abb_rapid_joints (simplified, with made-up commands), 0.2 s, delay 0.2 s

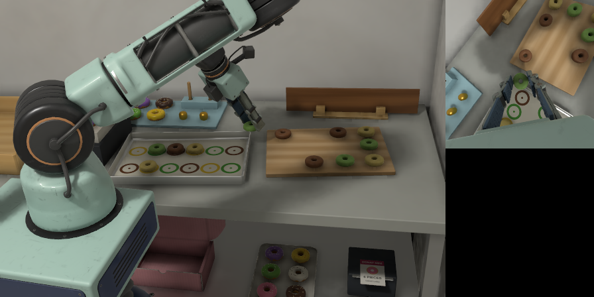R joints 58 66 68 111 -107 61 -83, 596 -148 80, 40 -29 -87, -60 -80 -1, 38. Torso joints 385. Camera -559 -437 664, 83 27 -49, 26 -96 -8
MoveAbsJ [57.6,65.9,68.3,110.9,-106.5,61.4,-82.5], v10, fine, tool0;
g_MoveTo 38.0;
Set_torso [385.0];

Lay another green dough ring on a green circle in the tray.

MoveAbsJ [49.3,66.6,68.5,115.6,-105.6,69.3,-67.8], v200, fine, tool0;
g_MoveTo 37.5;
